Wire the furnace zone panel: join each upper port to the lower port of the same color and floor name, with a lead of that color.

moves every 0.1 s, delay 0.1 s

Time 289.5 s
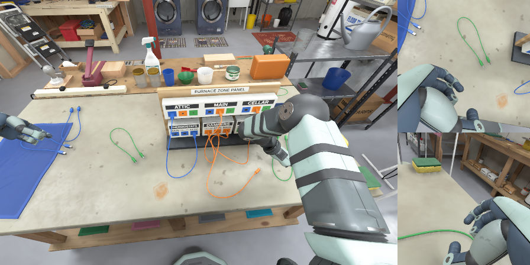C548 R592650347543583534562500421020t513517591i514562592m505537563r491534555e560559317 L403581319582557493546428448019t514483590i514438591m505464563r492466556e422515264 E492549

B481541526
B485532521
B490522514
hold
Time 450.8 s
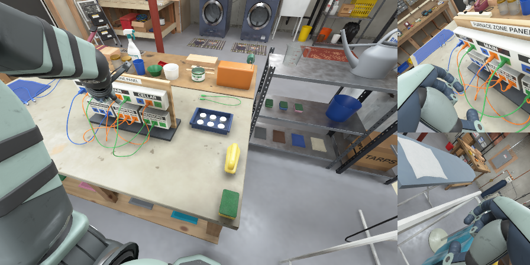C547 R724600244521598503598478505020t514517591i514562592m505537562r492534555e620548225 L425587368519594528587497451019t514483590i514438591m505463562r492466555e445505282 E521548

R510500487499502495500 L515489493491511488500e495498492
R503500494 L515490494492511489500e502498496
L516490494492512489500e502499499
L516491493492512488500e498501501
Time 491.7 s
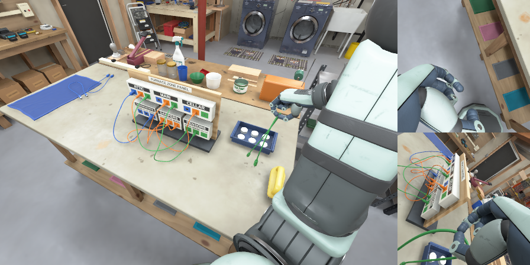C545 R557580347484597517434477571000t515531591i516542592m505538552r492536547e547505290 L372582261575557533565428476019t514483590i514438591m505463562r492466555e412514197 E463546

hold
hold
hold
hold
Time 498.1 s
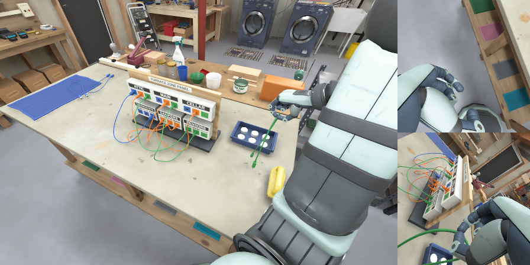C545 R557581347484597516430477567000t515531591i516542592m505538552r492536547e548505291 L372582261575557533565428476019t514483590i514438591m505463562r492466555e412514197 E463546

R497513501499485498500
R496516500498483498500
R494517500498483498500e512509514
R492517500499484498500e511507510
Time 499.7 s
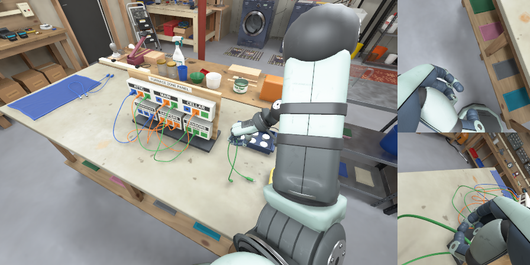C546 R531617348493600501402493517000t515531591i516542592m505538552r492536547e542519316 L372582260575557533565428476019t514483590i514438591m505463562r492466555e412514197 E463546

R477522500500497499500
R477522500500497498500
R477521500
R477521500500498499500
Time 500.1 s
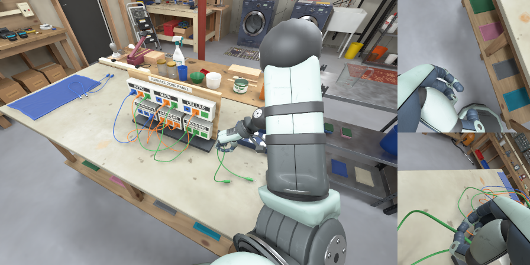C546 R521627349495600500401495513000t515531591i516542592m505538552r492536547e536524321 L372582260575557533565428476019t514483590i514438591m505463562r492466555e412514197 E463546

R478522500500498499500
R479522501500498499500
R480522501
R481523500501499499500
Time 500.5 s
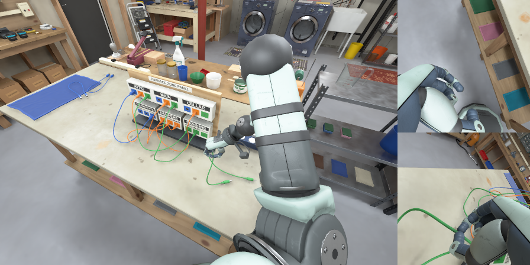C546 R511637349497600500401497510000t515531591i516542592m505538552r492536547e529531326 L372582260575557533565428476019t514483590i514438591m505463562r492466555e412514197 E463546

R482523500
R482523500500500499500
R483523500
R483524500500500499500
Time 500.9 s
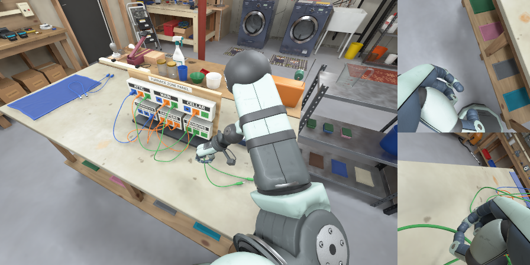C546 R502648349499600500400499509000t515531591i516542592m505538552r492536547e524539330 L372582260575557533565428476019t514483590i514438591m505463562r492466555e412514197 E463546

R483523500
R483523500e484521505
R485521500
R488517500500500499500
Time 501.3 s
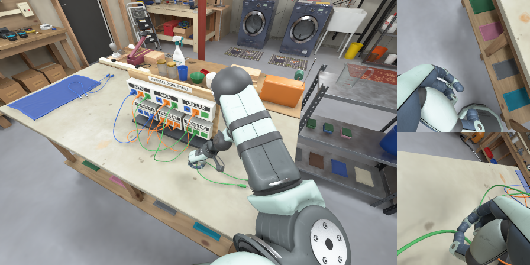C546 R495658349499600500400499509000t515531591i516542592m505538552r492536547e517548332 L373582260575557533565428476019t514483590i514438591m505463562r492466555e412514197 E463546

R492512500
R495507500i502493495
R498503499t500503498i500499497m500499502r500500502
Rt500494500i499510499m500497505r500498505
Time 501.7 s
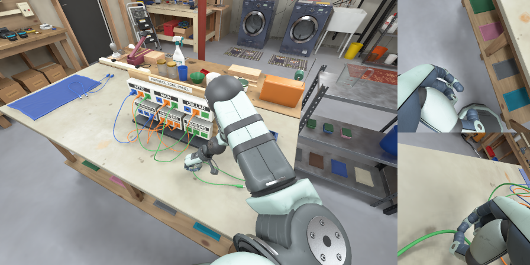C546 R491664350500600500400500509000t515531591i516543592m505538552r492536547e514553333 L373582260575557533565428476019t514483590i514438591m505463562r492466555e412514197 E463546

Rt499488501i498517500m500500506r500498506
Rt499487500i498516500m500500507r500499505
Ri499509500m500500505r500500504
Rm500500504
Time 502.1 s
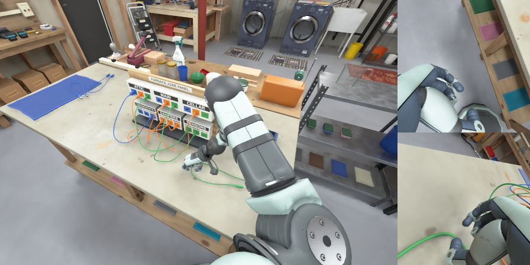C546 R491664350500600500400500509015t514520591i514559591m505537560r492534553e514553333 L373582260575557533565428476019t514483590i514438591m505463562r492466555e412514197 E463546

Rt500499500
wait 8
R502500500
hold
R502500500
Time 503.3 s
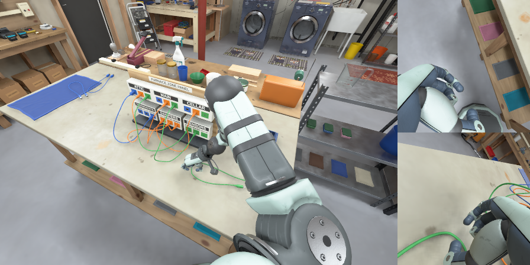C546 R491664350500600500400500509018t514518590i514560591m505537563r492534555e514553333 L373582260575557533565428476019t514483590i514438591m505463562r492466555e412514197 E463546

hold
hold
R502496499t500499500i500502500 L503504502501501502500
R503492499 L505510505502503504500
R504486499 L509518510504505507500
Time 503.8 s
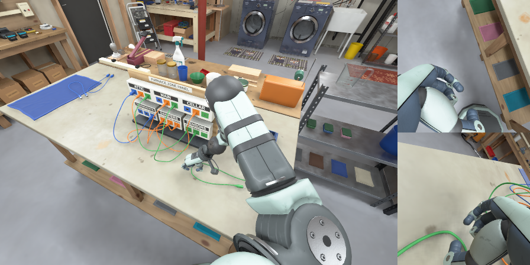C546 R492663350500600500400500509018t514518590i514561591m505537563r492534555e515553333 L373583261575558533566429475019t514483590i514438591m505463562r492466555e412514197 E463546

R505480498t500499500 L512526515505506509500
R506475498 L515533520507508512500
R506472498499501500500 L517538523508509514500
R506472499498503500500 L518542524508509514500
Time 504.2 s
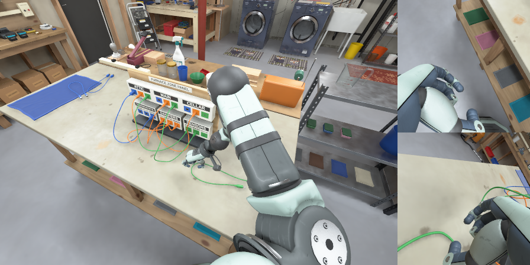C546 R493655349500600500400500509020t514517590i514562591m505537563r492534555e516546331 L377594268569565530572441463019t514483590i514438591m505463562r492466555e412514202 E463546

R505473500496505499500 L518543524509509514500
R504475502494509499500 L517542525509509513500
R503476503492512499500 L517543525508508513500
R503477504491513499500 L518543525508507513500
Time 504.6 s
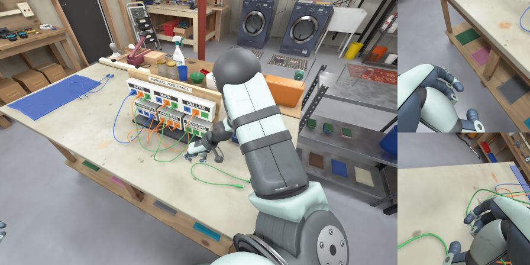C546 R495643350501600494402502518020t514517590i514562591m505537563r492534555e518535326 L384614279559575530575462447019t514483590i514438591m505463562r492466555e408518213 E463546

R504477505490514499500 L518543525509507512500
R503478506490515499500 L518543525509506512500
R503478505490515498500 L517543524508504512500
R503478505490514498500 L515538521507503510500
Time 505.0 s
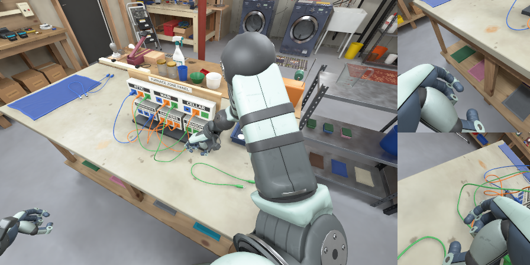C546 R496633352500598479408508538020t514517590i514562591m505537563r492534555e520528321 L391634291548581534574483435019t514483590i514438591m505463562r492466555e401531227 E463546

R503478505490515499500 L514532518506503508500
R503478505490515499500 L510522513504502506500
R504478504489514499500 L506514508502500504500
R504478504490514499500 L503506503501500502500
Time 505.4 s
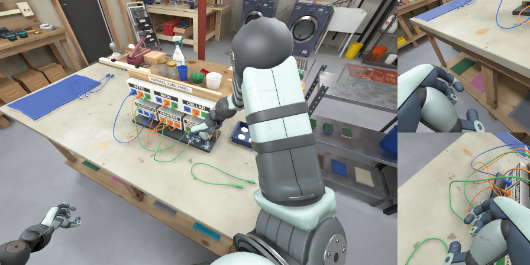C546 R498624354496593465419518555020t514517590i514562591m505537563r492534555e524523317 L397648299539583539573498431019t514483590i514438591m505463562r492466555e399544238 E463546

R503478504490515498500 L501501500501500501500
R503478504490515498500
R503478504490515499500
R503478504490515499500
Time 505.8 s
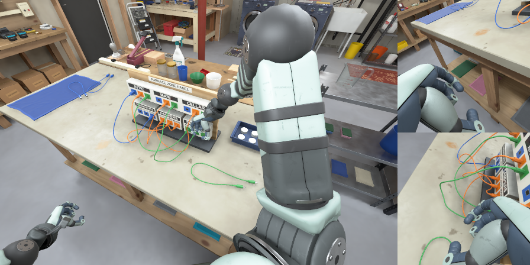C546 R499614356489587452433530568020t514517590i514562591m505537563r492534555e528519314 L397650300537584540573500432019t514483590i514438591m505463562r492466555e398546239 E463546

R503479504490514499500 L501499499
R504479504490514498500
R504478504489515498500
R503478504490515499500
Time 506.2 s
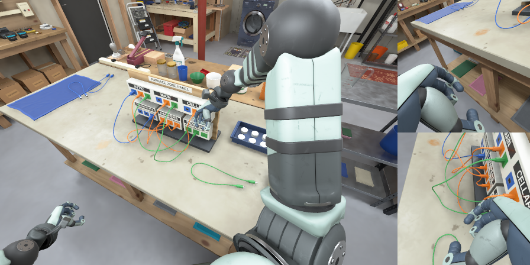C546 R500605358479579442451543576020t514517590i514562591m505537563r492534555e533516312 L397650300537584540573500432019t514483590i514438591m505463562r492466555e398546239 E463546

R503478504490515499500
R504478503490514499500
R504478503490514499500
R503479503490515498500
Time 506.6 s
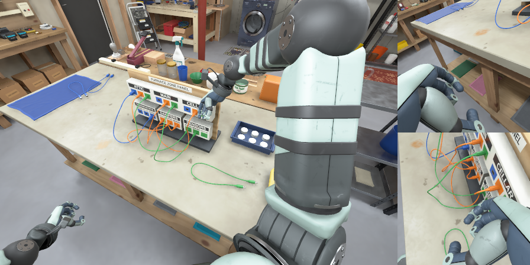C546 R501595360467570436469556577020t514517590i514562591m505537563r492534555e539514310 L397650300537584540573500432019t514483590i514438591m505463562r492466555e398546239 E463546

R503479503490514498500
R503481503491512499500
R503484502492511499500
R502488501494508499500
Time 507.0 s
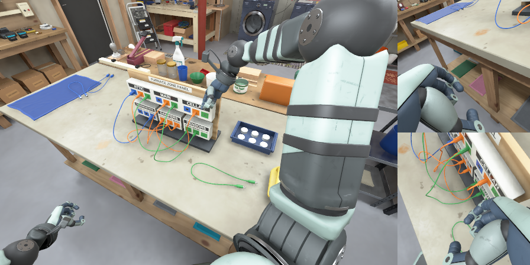C546 R502586362455561435487567573020t514517590i514562591m505537563r492534555e545514309 L397650300537584540573500432019t514483590i514438591m505463562r492466555e398546239 E463546

R501492500497505500500
hold
R500498498
R500499498500500500500
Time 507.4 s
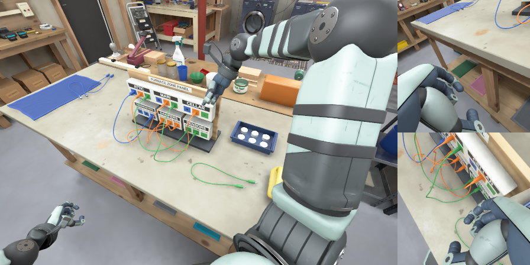C546 R502582363450558436494572569020t514517590i514562591m505537563r492534555e547514309 L397650300537584540573500432019t514483590i514438591m505463562r492466555e398546239 E463546

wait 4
R500499497
hold
R500499498
hold
hold
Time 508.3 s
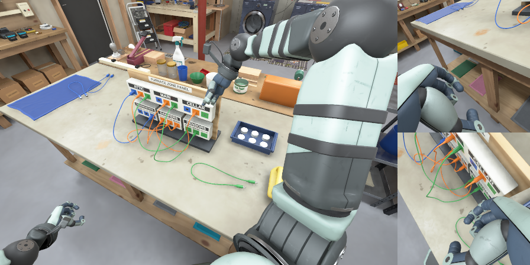C546 R502582362450558435494572569020t514517590i514562591m505537563r492534555e547514308 L397650300537584540573500432019t514483590i514438591m505463562r492466555e398546239 E463546

B499499497
B497498487
B495496472
B492494458
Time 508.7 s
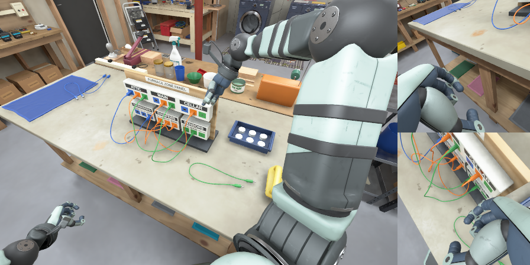C546 R502582362450558435494572569020t514517590i514562591m505537563r492534555e547514309 L398650300537584540573500432019t514483590i514438591m505463562r492466555e399546238 E463546

B489492446
B486491438
B485491432
B485491429
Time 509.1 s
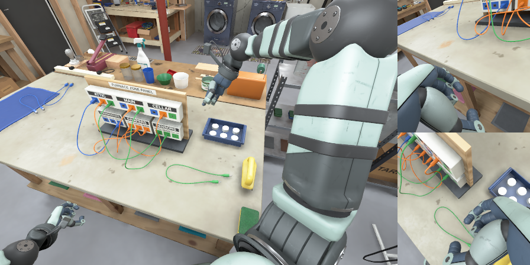C546 R502582362450558435494572569020t514517590i514562591m505537563r492534555e544514309 L397650300537584540573500432019t514483590i514438591m505463562r492466555e397546236 E463546

R499499498 B486491429
B487491434
B488491441
B489493449
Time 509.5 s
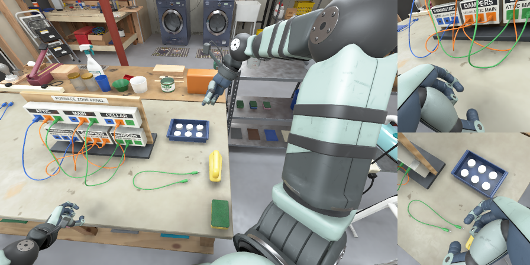C546 R502582362450558435493572569020t514517590i514562591m505537563r492534555e544514309 L397650300537584540573500432019t514483590i514438591m505463562r492466555e397546237 E463546

B492495461
B495496475
B498498489
B499499492
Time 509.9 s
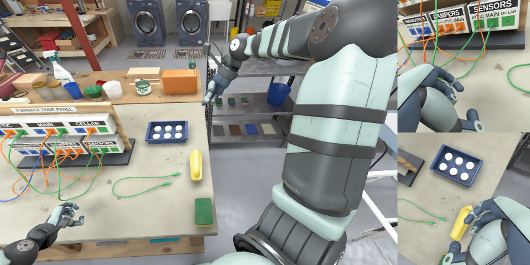C546 R501582362450558435493572569020t514517590i514562591m505537563r492534555e545514309 L396650300537584540573500432019t514483590i514438591m505463562r492466555e397546239 E463546

B498496482
B497493467
B496490454
B494488443
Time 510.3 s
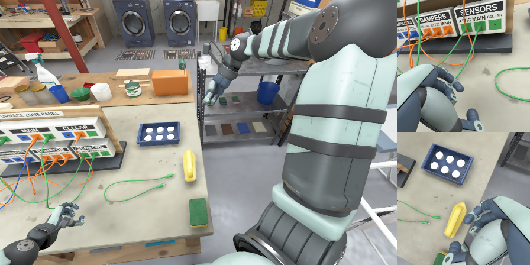C546 R502582362450558436494572569020t514517590i514562591m505537563r492534555e547514309 L398650301538584540573500432019t514483590i514438591m505463562r492466555e399546238 E463546

B492486435
B492485431
B492485428
B492485429
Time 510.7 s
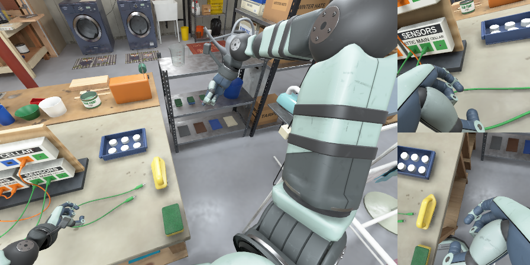C546 R502582362450558435493572569020t514517590i514562591m505537563r492534555e544514309 L397650300537584540573500432019t514483590i514438591m505463562r492466555e397546236 E463546

B493486433
B494488440
B495490450
B496492462
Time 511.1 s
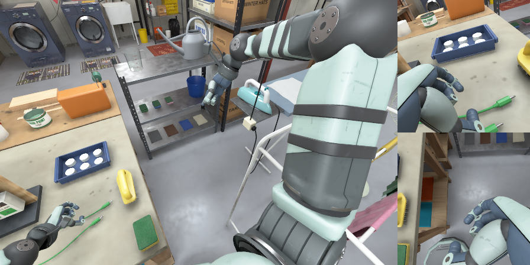C546 R502582362450558435493572569020t514517590i514562591m505537563r492534555e544514309 L397650300537584540573500432019t514483590i514438591m505463562r492466555e397546237 E463546

B497494476
B499498489
hold
hold
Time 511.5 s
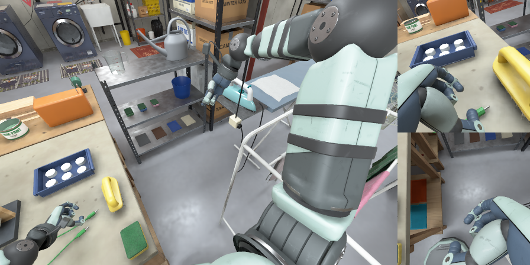C546 R501582362450558435493572569020t514517590i514562591m505537563r492534555e546514308 L396650300537584540573500432019t514483590i514438591m505463562r492466555e397546239 E463546

hold
hold
hold
hold
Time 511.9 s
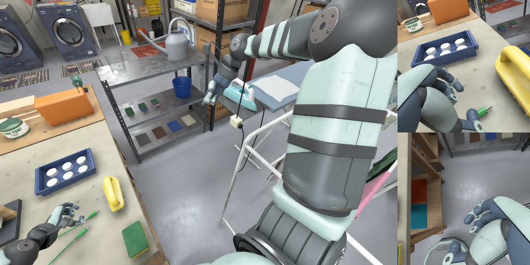C546 R502582362450558435494572569020t514517590i514562591m505537563r492534555e548514308 L397650300537584540573500432019t514483590i514438591m505463562r492466555e399546239 E463546

hold
hold
E501500
E515501
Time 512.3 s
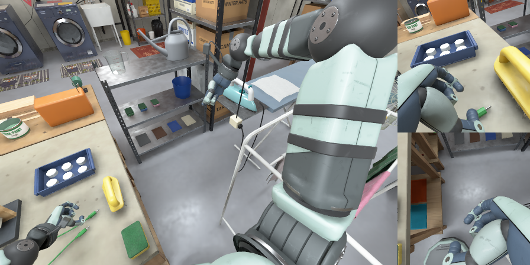C546 R502582362450558435494572569020t514517590i514562591m505537563r492534555e547514308 L397650301537584540573500432019t514483590i514438591m505463562r492466555e398546239 E463546

E543503
E577505
E606506
E623507
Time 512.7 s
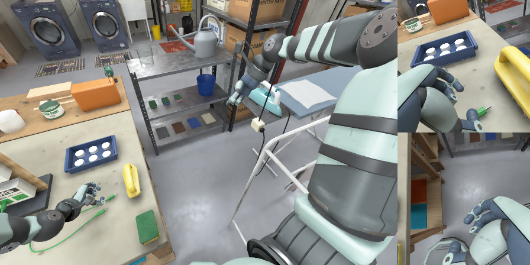C546 R529582359438558447508572569020t514517590i514562591m505537563r492534555e562514297 L414650320545584531557500418019t514483590i514438591m505463562r492466555e402546260 E475547

E623507
E607506
E577505
hold
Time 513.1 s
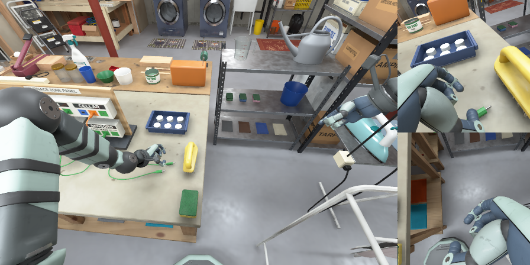C548 R588581329420558484541572556020t514517590i514562591m505537563r492534555e587513258 L468649351554584506510500400019t514483590i514438591m505463562r492466555e429546304 E504548

hold
hold
hold
hold
hold
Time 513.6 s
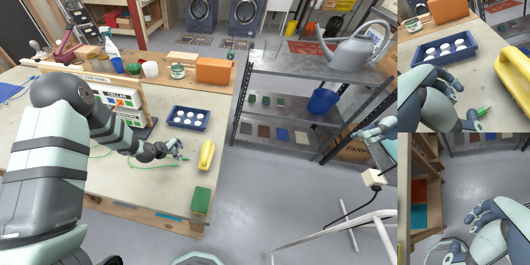C548 R597581319419558493546572552020t514517590i514562591m505537563r492534555e589513249 L481649354555584500500500400019t514483590i514438591m505463562r492466555e437545311 E510549

hold
L499503498500499500500
L498508498
L498513498500498500500
L498518498500497500500
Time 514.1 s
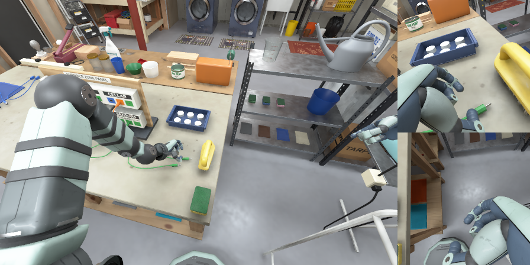C548 R597581319419558493546572552020t514517590i514562591m505537563r492534555e589513250 L480651354554584501501500400019t514483590i514438591m505463562r492466555e437547312 E510549

L498519497
L498518498500499500500
L499513499
L499508498
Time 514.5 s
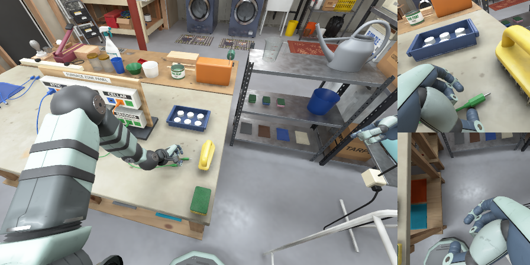C548 R597581319419558493546572552020t514517590i514562591m505537563r492534555e589513249 L480660353554584502504500400019t514483590i514438591m505463562r492466555e438554314 E510549

L499504499
L499501499
hold
hold
Lt500498500i500502500
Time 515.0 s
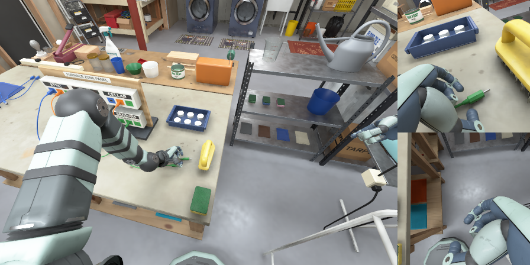C548 R597581319419558493546572552020t514517590i514562591m505537563r492534555e589513249 L480661353554584502504500400019t514483590i514438591m505463562r492466555e438557315 E510549

L500500500t500499500i500501500
L500501501t500495499i500504499m500500499r500500499
L501502502t500498500i500501500m500500501r500500501
L501502502t500497499i500503499m500500499r500500499
L501502503t500501501i500500501m500500501r500500501
